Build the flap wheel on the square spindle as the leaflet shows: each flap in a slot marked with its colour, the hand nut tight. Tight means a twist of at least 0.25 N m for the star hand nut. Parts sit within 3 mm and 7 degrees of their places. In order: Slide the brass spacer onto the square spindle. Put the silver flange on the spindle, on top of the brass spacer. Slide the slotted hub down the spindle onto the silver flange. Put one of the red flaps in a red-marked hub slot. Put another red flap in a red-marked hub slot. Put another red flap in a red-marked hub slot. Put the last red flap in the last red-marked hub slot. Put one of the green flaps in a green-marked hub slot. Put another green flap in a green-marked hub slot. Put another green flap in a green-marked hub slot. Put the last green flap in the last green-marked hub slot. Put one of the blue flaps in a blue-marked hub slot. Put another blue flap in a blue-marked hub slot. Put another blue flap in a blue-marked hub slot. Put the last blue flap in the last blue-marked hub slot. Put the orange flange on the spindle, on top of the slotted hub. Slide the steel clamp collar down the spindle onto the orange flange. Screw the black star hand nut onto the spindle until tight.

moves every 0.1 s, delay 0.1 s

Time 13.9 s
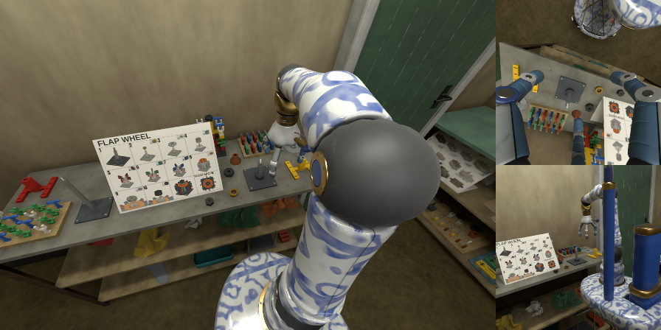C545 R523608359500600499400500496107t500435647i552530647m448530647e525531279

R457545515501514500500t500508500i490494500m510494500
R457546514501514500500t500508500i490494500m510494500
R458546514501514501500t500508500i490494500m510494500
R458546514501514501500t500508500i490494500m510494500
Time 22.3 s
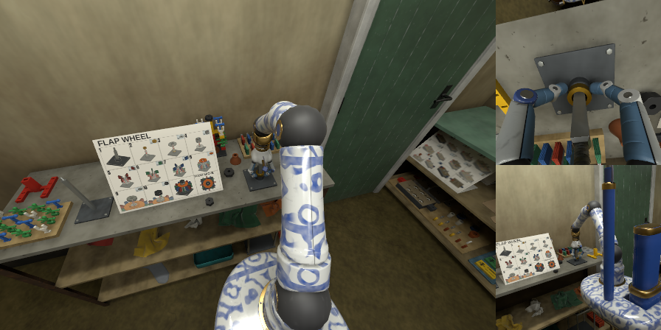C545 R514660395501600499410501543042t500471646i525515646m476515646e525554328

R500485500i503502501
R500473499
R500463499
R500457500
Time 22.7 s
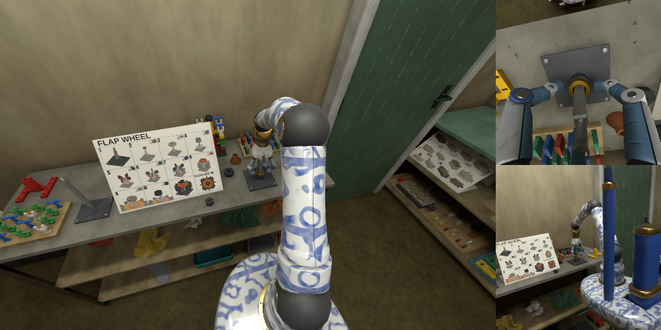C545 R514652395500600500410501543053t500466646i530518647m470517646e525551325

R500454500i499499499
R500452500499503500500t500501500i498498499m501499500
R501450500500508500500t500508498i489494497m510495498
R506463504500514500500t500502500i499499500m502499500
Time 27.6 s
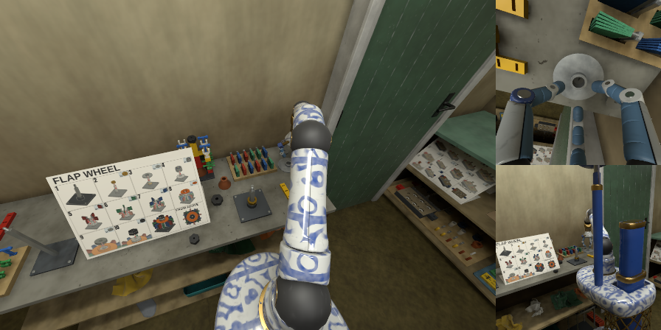C545 R553657416500600500492500600048t500468646i528516647m472515646e536570340

R495520498t500503499i495497499m504498499
R496520498t500513496i484491494m516491494
R498514499t500502500i497499500m502499500
R500509500t500510497i488493495m512493495
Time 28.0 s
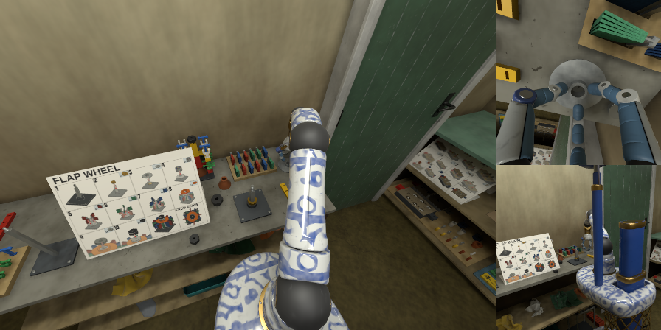C545 R551664416500600500492500600029t500476644i519511644m481511644e536571341

R500507500t500495502i507504503m493504503
R501504500i507504503
Rt500494502i509505503m492505503
Ri505503501m496503502
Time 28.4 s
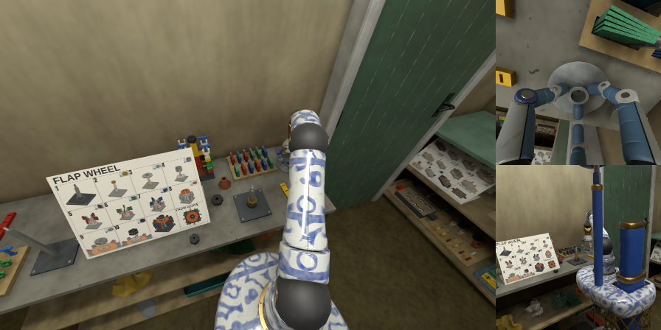C545 R551666416500600500492500600038t500473646i523513646m477513646e536573342

Rt500501501i498499501m502500501
R500500500t500504500i496498500m504498500
R500501500t500505500i495497500m505497500
Rt500505500i494497500m505497500
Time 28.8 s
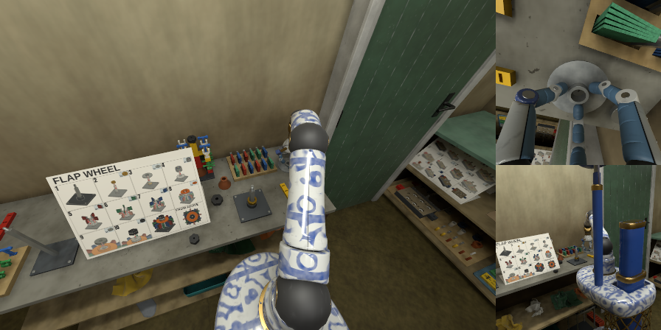C545 R551666416500600500492500600037t500474647i523513647m477513647e536573342

Rt500503500i498499500m502499500
Rt500511495i486492493m513492493
Rt500521489i474485483m525485484
Rt500525486i468481477m530483478
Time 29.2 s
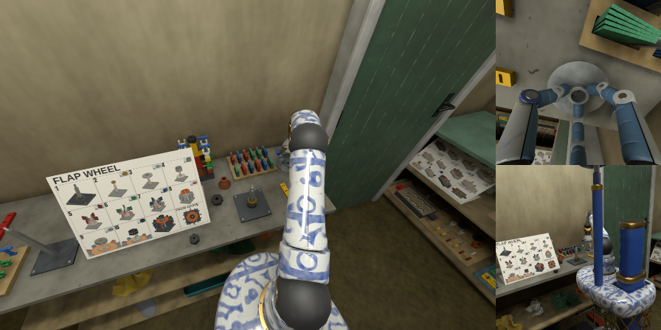C545 R551666416500600500492500600028t500478646i519511646m481511646e536573342

Rt500525486i468481477m531482478
Rt500525486i468480476m531482477
hold
Rm532482477
hold
R500498500
R500493500
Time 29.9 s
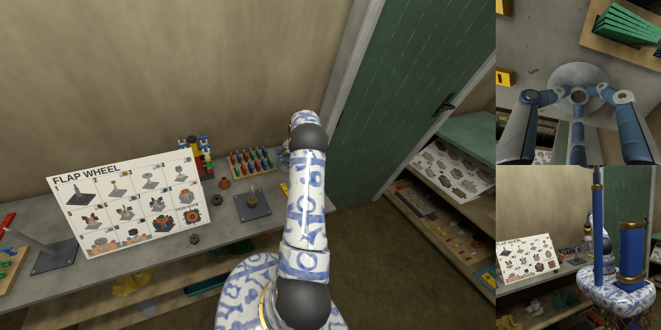C545 R551666416500600500492500600026t500479645i518511646m482510645e536573342

R500484500
R500467500
R498453498
R489449491
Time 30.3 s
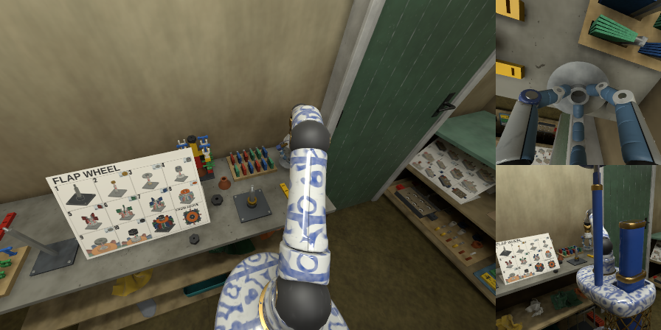C545 R551657416500600500492500600026t500479645i519511646m482510645e536570340

R479454483
R468462474
R460469468
R455474465
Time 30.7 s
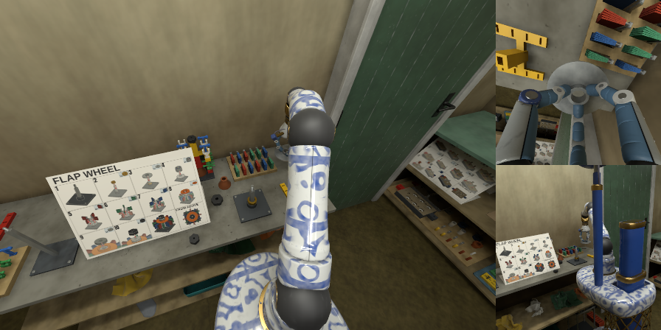C545 R541639408500600501492499600026t500479645i519511646m482510645e531557331

R454478464
R453481463
R453483462
R453484462
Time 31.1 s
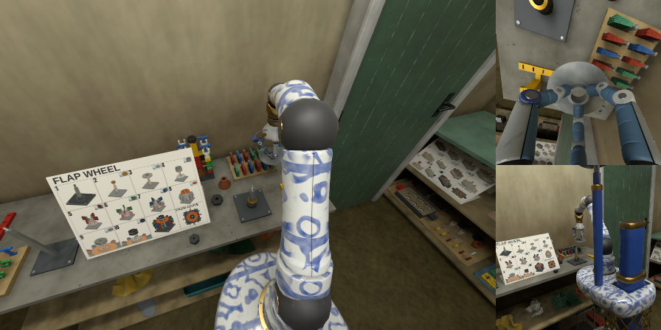C545 R522630393500600501492499600026t500479645i519511646m483510645e523545316

R453486463
R454489464
R459493468
R472504478m530482478
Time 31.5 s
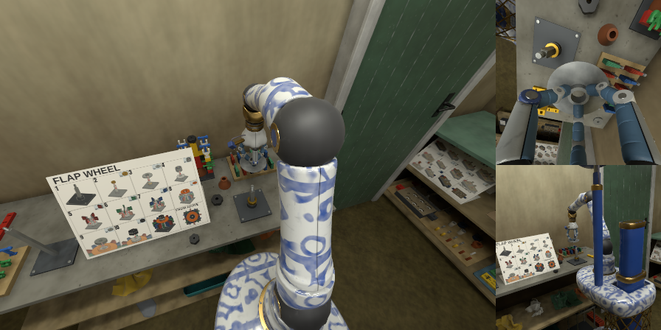C545 R503624378500600501492499600026t500479645i519511646m483510645e518537303

R486514489
R495515496
R499510499499500501500
R500505499
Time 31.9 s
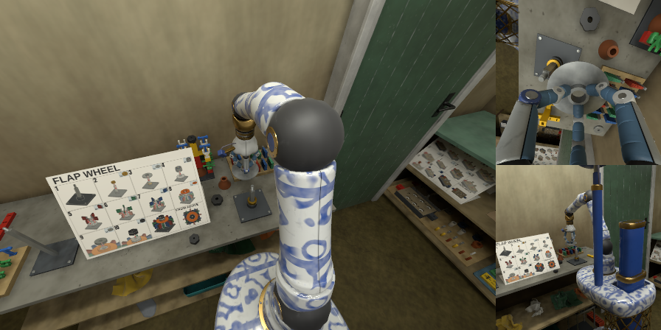C545 R497629374500600500492500600026t500479645i519511646m482510645e517537300

R500502500
hold
hold
hold
R507501485
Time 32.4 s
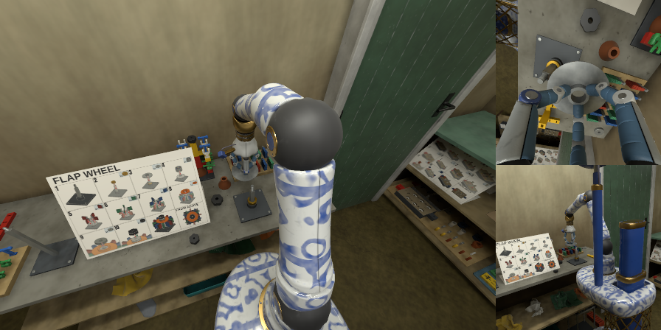C545 R497630374500600500492500600026t500479645i519511646m482510645e517537301

R513503471
R516503463
R515503466499500500500
R510502478
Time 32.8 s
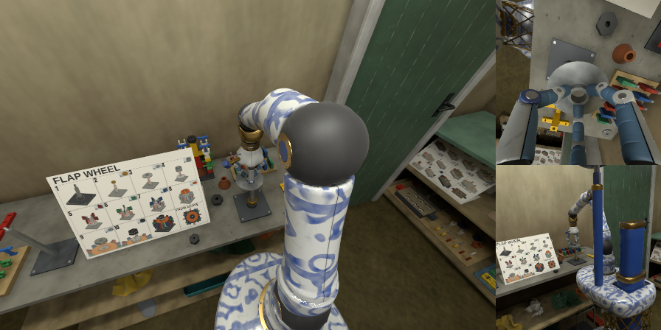C545 R502632363499600501492499600026t500479645i519511646m482510645e519534292

R505502489
R501509497t500526485
R500517499
R500521500
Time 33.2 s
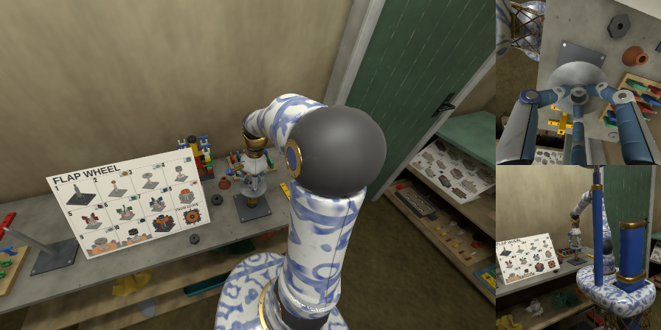C545 R504634358499600500492500600026t500479645i519511646m482510645e521532288

R500519500
R500511500
hold
hold
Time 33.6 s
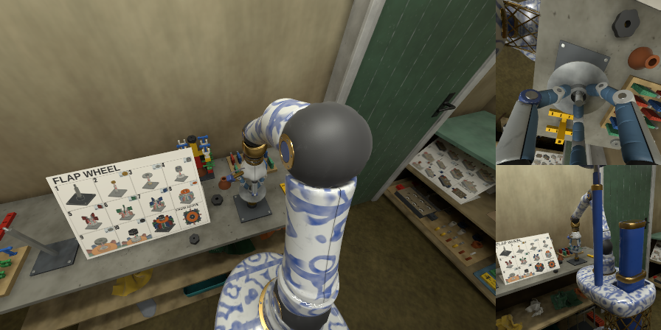C545 R504641358499600499492501600026t500479645i519511646m482510645e520533292

hold
R500514500
R500529500
R500533500
R500528499t500520490i474485483m524486485
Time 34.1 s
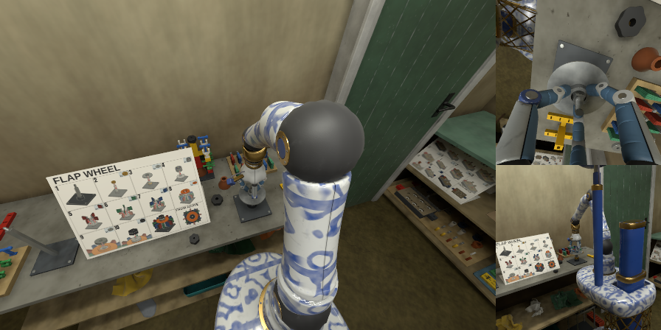C545 R504647358499600499492501600026t500479645i519511646m482510645e519535295

R500517499t500507497i490494496m509495496
R500508500t500499500i501500500m500500501
Rt500499500i501500500m499500500
Rt500499500i501501500m499501500
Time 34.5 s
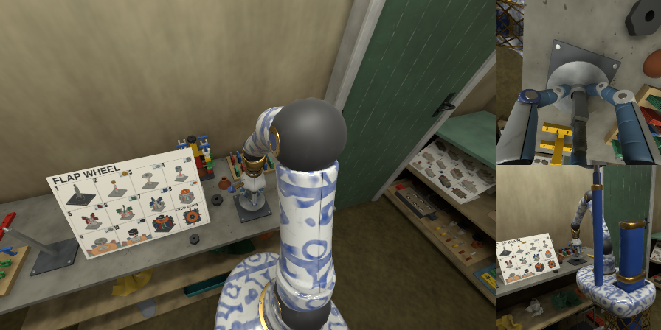C545 R504655358499600499492501600028t500477646i519511646m481511646e518536300

Rt500498500i501501500m498501500
Rt500494500i506503500m494503500
Rt500491500i508504500m492505500
R500496500t500490501i509505501m491505501e500496500
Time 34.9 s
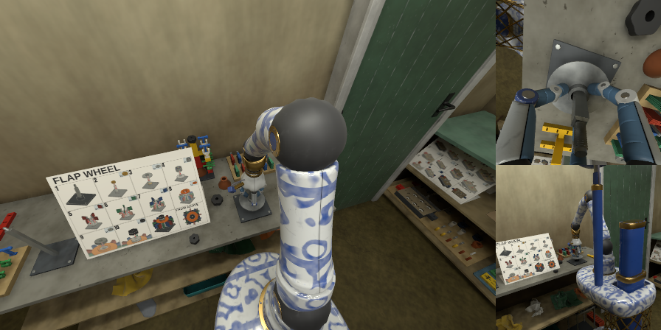C545 R504655358499600499492500600036t500473645i523513646m478513645e518536300

R500488500t500492501i507504501m491505501e500488500
R500479500t500498501i502502501m496502501e501480499
R500475500t500502500i499500500m500500501e501477498
R500474500t500503500i498499500m502499500e501477497
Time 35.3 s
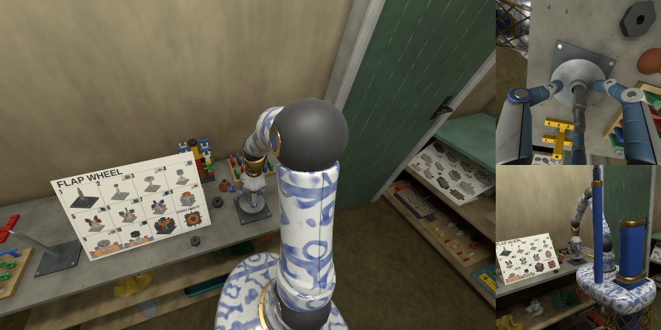C545 R504654358499600500492500600053t500465646i530517647m470517646e518538300

R500477500e500478499
R500483500e499480503
R500492500e499487505
Re499495502
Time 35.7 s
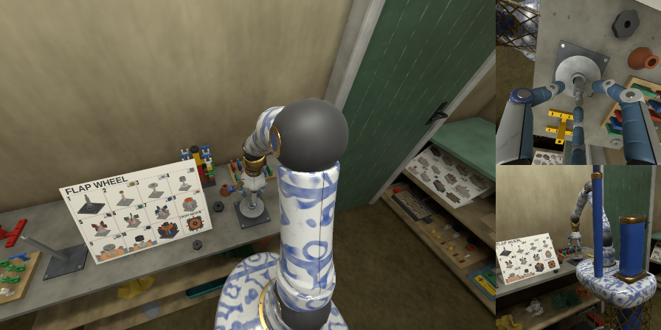C545 R504655358499600499492501600049t500468646i528516647m472516646e518537300

hold
hold
hold
R500491500
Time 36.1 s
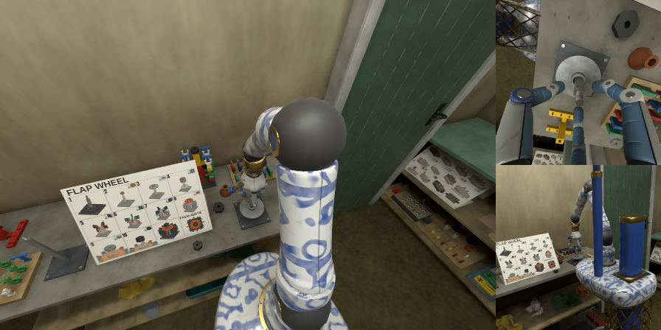C545 R504655358499600499492501600049t500468646i528516647m472516646e517537300

R500482501
R496473504
R490467510500499500500
R479463521500498500500
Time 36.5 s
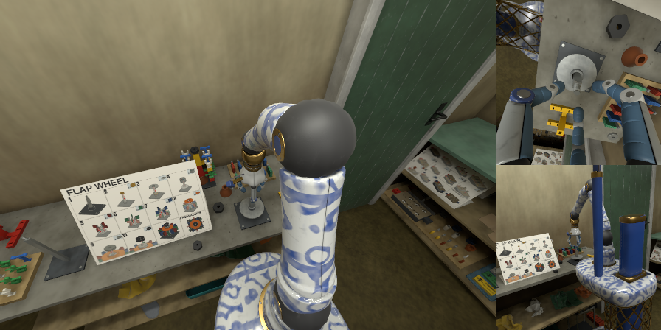C545 R503647359499600500492500600049t500468646i528516647m472516646e518535297

R469461531500498500500
R463461537500498500500
R461462539500498500500
R460462539500498500500
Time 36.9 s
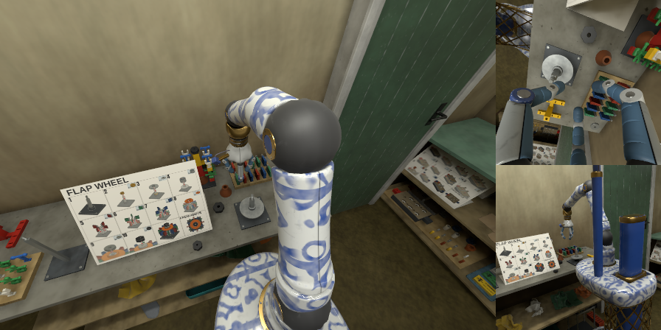C545 R490631372500600500489500599049t500468646i528516647m472516646e516536299

R460463539500498500500
R461464540500498500500
R463466538501498500500
R470473530501498501500
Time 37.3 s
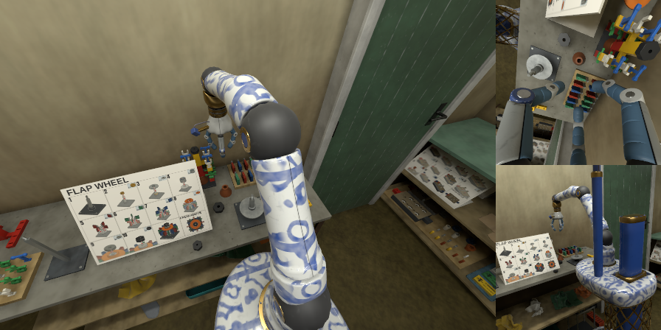C545 R474615389500600499486501599049t500468646i528516647m472516646e508544313

R479481521
R489491511501499500500
R496498504
R499500501
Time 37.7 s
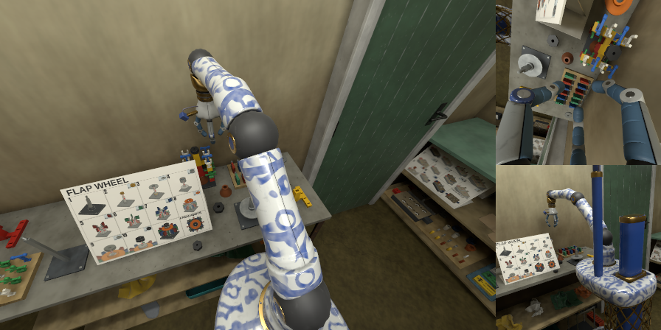C545 R466608396500600500484500599049t500468646i528516647m472516646e501554323

hold
hold
hold
hold
B500501500
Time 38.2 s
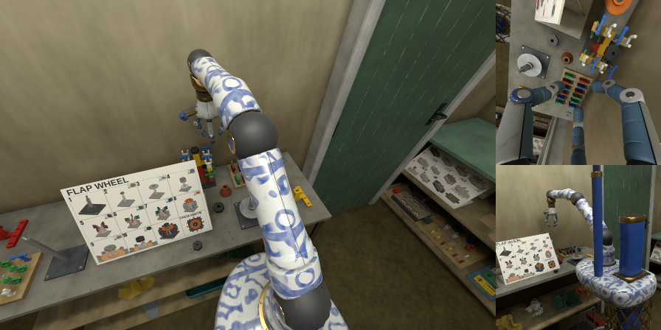C545 R466608396500600500484500599049t500468646i528516647m472516646e501554323

B501506500
B501513500
B501520500
B501526500
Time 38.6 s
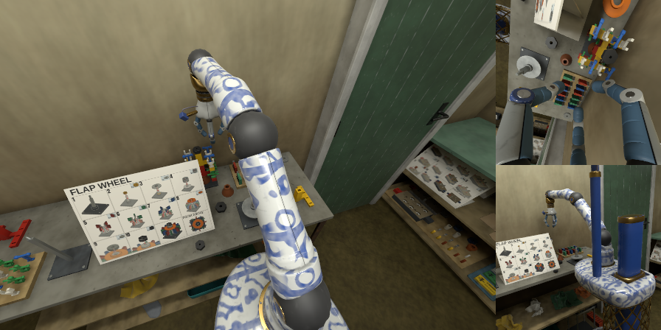C545 R466608396500600500484500599049t500468646i528516647m472516646e502554323

B501532500
B501538500
B502544500
B502548500
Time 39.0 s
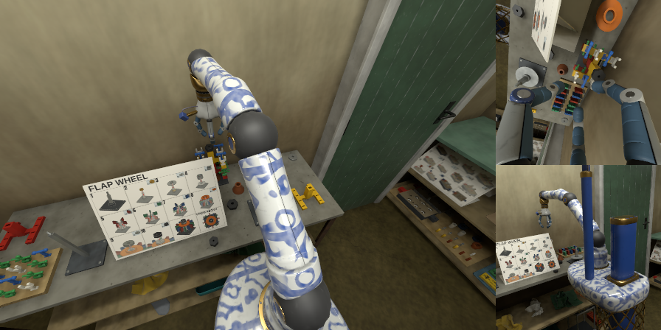C545 R466608396500600500484500599049t500468646i528516647m472516646e503554323

B502551501
B502554501
B502556500
B502557500
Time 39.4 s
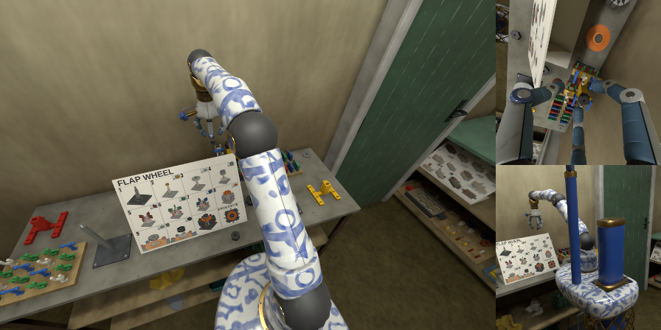C545 R466608396500600500484500599049t500468646i528516647m472516646e504554324

B502557500
B503556500
B503555501
B502552501
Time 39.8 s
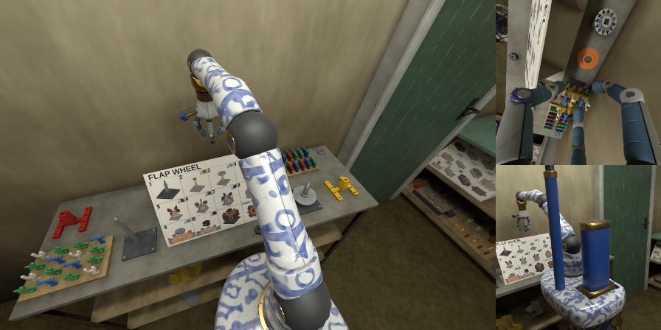C545 R466608397500600501484499599049t500468646i528516647m472516646e504554324

B501549500
B502544500
B502540500
B501534500
